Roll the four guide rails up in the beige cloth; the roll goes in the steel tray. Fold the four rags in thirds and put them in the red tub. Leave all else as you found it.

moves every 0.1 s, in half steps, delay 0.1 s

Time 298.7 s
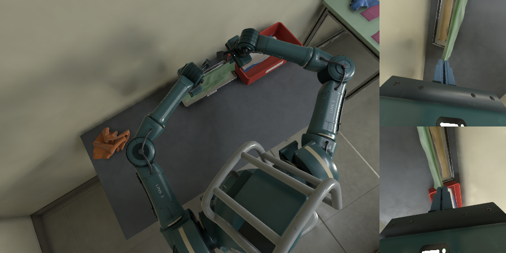C572 R528715391483595528451468581002e605672347 L480714362484594528549533419002e449663281

B500465500
B500464500
B500462500
B500461500
B500460500
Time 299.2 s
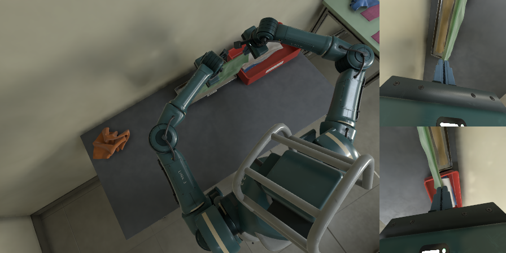C572 R545715401483595528451468581002e621672357 L496714372484594528549533419002e465663291

B500460500
B500460500
B500459500
B500460500
B500460500
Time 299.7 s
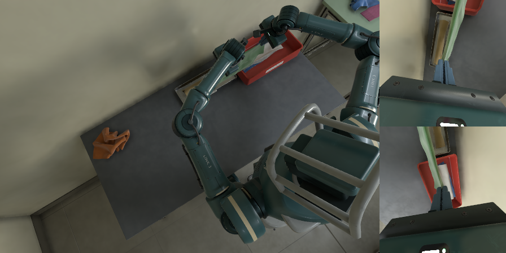C572 R563715413483595528451468581002e639672368 L515714383484594528549533419002e484663302

B500460500
B500461500
B500462500
B500463500
B500465500
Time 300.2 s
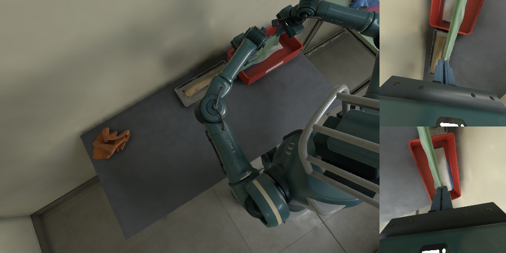C572 R581715423483595528451468581002e657672378 L532714394484594528549533419002e501663313

B500467500
B500468500
B500470500
B500472500
B500475500
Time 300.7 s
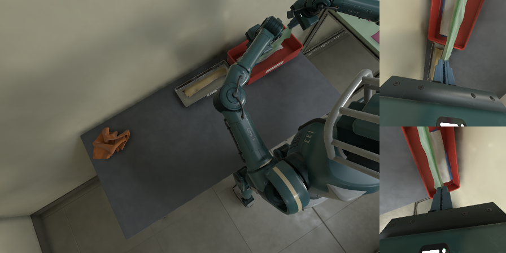C572 R595715432483595528451468581002e672672388 L547714403483594528549533419002e516663322

B500478500
B500480500
B500482500
B500485500
B500488500
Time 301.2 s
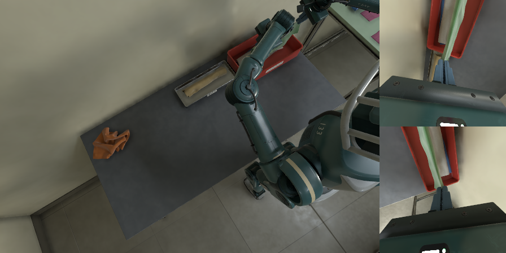C572 R605715438483595528451468581002e682672394 L556714408483594528549533419002e526663328

B500491500
B500494500
hold
hold
hold
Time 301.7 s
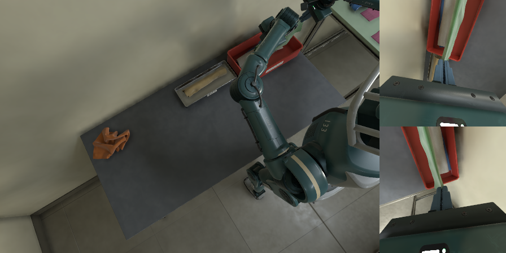C572 R608715440483595528451468581002e686672396 L559714410483594528549533419002e530663330

R498510504 L499510503
R498520508 L498520508
R496530512 L496530512
R494536513 L494536513
R492540517503500501500 L495542515503500501500
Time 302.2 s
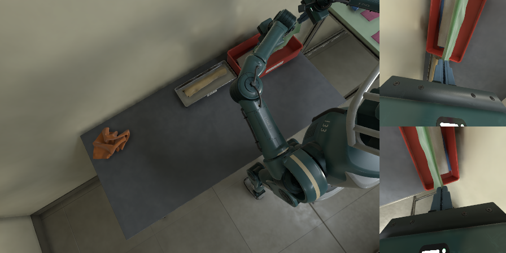C572 R607720441483595528451468581002e685673396 L558718412483594528549533419002e530665331

R493542519 L494542518
R493542519 L494542518
R491540520501500502500 L492540517
R490536518 L492536517503500501500
R491530515 L491530515
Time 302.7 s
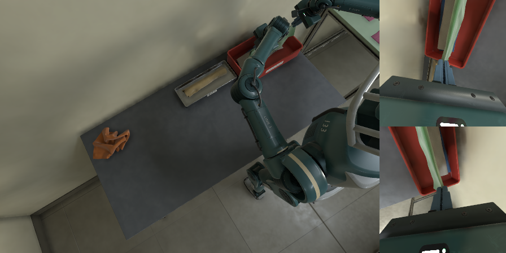C572 R605731446483594529451466580002e682677398 L557729416483594529549534420002e532672333

R492528514503500501500 L492528514
R491526515 L491526515501500502500
R491524515504500502500 L492524517
R491522515 L492522517504500502500
R490522518504500502500 L490522518
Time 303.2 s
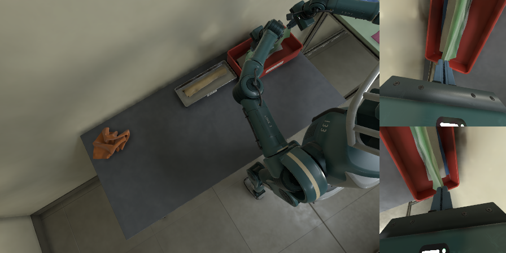C572 R602738450482593530451464580002e679681399 L554736420482594530549535420002e534677335

R488522522504500502500 L488522519507500503500
R486522523507500503500 L486522523507500503500
R484520524508500505500 L485522526508500505500
R484522524509500506500 L487522525508500505500
R485524526509500506500 L487520525510502505500
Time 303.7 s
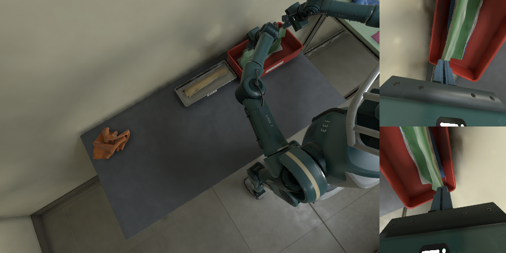C572 R599744456479591535452460578002e675684400 L551742426479591535547541422002e537681337

R487526525509500506500 L485526526510500505500
R487528525510500505500 L485528526510500505500
R485532526511502507500 L487532525511500507500
R484534524511502507500 L487532525511500507500
R486530523511500507500 L488530522511500507500
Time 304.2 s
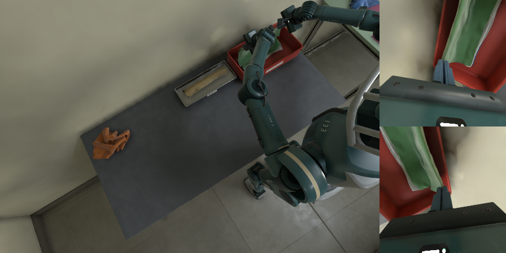C572 R595751462474587543455450574002e672688400 L547750433474586543545550426002e540687338

R488524519510500505500 L490526518510500505500
R493514511508500505500 L493516511507500503500
R496508505 L497508507
hold
hold
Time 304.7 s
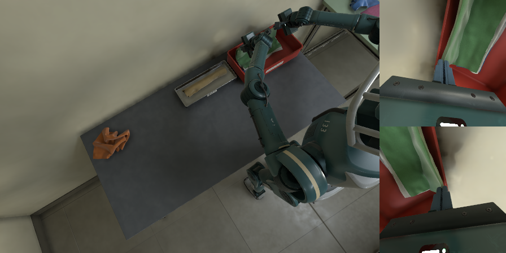C572 R593756466471583548457444571002e670692400 L545754436472583548543556429002e543692339

hold
hold
hold
hold
hold
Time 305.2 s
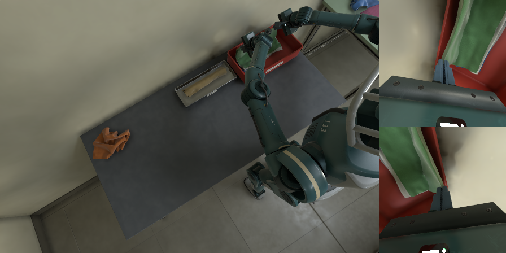C572 R593756466471583548457444571002e670692400 L545754436472583548543556429002e543692339

hold
hold
hold
R502504499e497494502 L499504498
R502510499 L501510497
R502514496 L504516495
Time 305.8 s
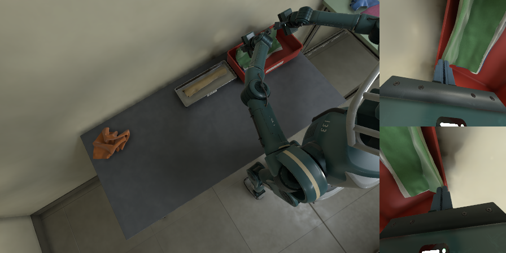C572 R593756466471583548457444571002e670692400 L545755436472583548543556429002e543692339

R503520493499500498500 L506518494
R505520492497500499500 L505520492497500499500
R505520492497500499500 L505520490
R506520491496500498500 L507520489499500498500
R509520488 L508520486499500498500
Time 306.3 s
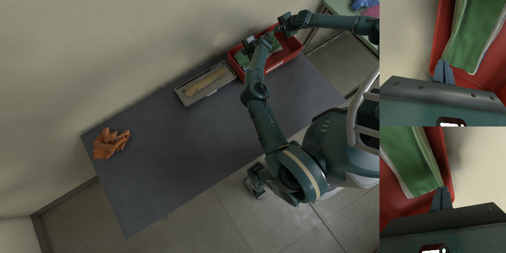C572 R594761464471584547457445572002e670693400 L546759434472584547543555428002e543694339

R509520485496500498500 L508520483496500498500
R510520482496500498500 L510518482493500497500
R509518480496500498500 L510518482
R512518481496500498500 L512518481496500498500
R513518480493500497500 L512518481495500496500
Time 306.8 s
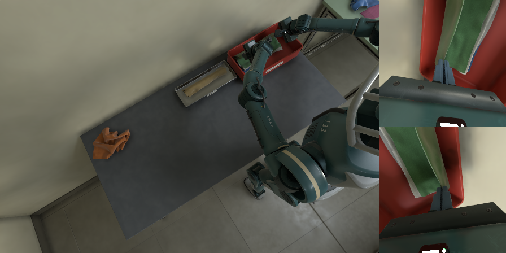C572 R596766460473586544456449573002e672694400 L548764430474586545544552427002e541695338

R513518480492500495500 L512518478492500495500
R512518478492500495500 L512518478492500495500
R511516477492500495500 L514516477492500495500
R512514478493500497500 L512514478493500497500
R511512484495500496500 L511512484493500497500
